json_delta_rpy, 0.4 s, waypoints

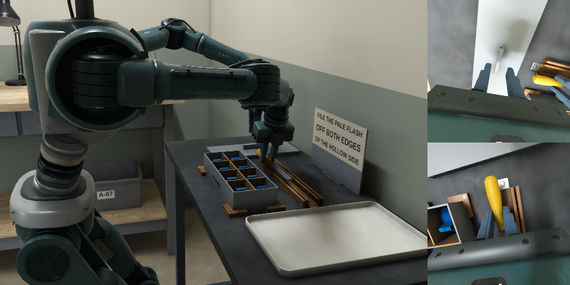R 520 112 40, -1 30 -95, 100 0 -1, 19. L 540 276 80, 0 0 -100, 0 -100 0, 30. Base. Camera 42 -955 451, 27 92 -30, 96 -28 1

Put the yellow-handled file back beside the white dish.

{"right": {"position": {"x": -18.9, "y": -31.6, "z": 50.8}, "grip": 0.00}, "left": {"position": {"x": -0.2, "y": -0.1, "z": 0.2}}, "base": {"forward": 0.1, "left": 0.0, "turn_left": 0.0}}
